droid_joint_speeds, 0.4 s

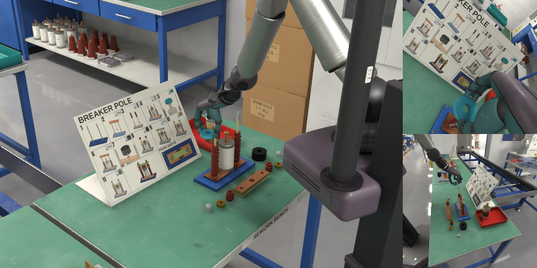R joints -35 39 -15 117 -32 -16 36, 493 202 1021, 0 0 -100, 91 42 0, 39, tips 15 19 124, 23 73 126, 6 73 125, -10 42 56, -22 42 51. Torso joints 857. Camera -733 795 1756, 80 -37 -48, -42 -91 1

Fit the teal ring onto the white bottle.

[0.99, 0.05, 0.59, -0.21, -0.89, 0.12, 0.28, 0.74, -0.003, -0.010, 0.003, 0.002, 0.004, 0.000, 0.000, 0.004, 0.001, 0.000, 0.000, 0.000, 0.000, 0.000, 0.000, 0.002]
